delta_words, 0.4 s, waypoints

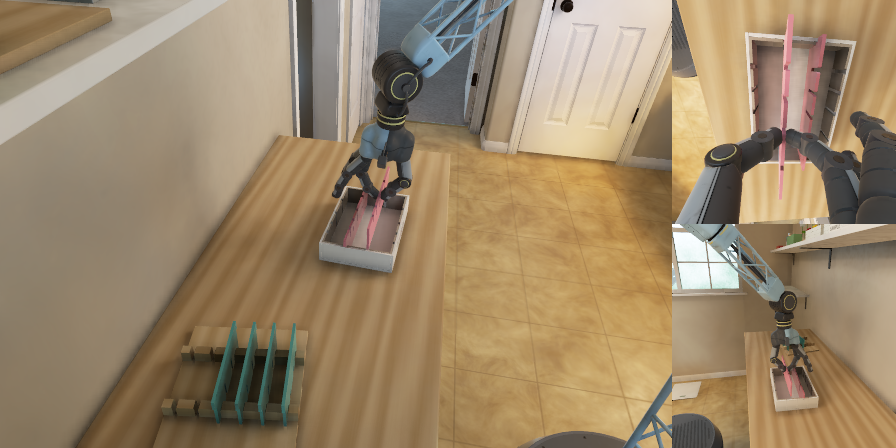R 113 631 980, -4 100 6, -97 -6 25, 0, tips 0 -12 174, 30 95 176, 0 10 177, -30 95 176. Base. Camera 757, 1 60 80, 100 -2 0

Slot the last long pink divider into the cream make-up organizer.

R left 1 down 6 near 1 tipaway 0t500516492m500475486r500500500 B500500500
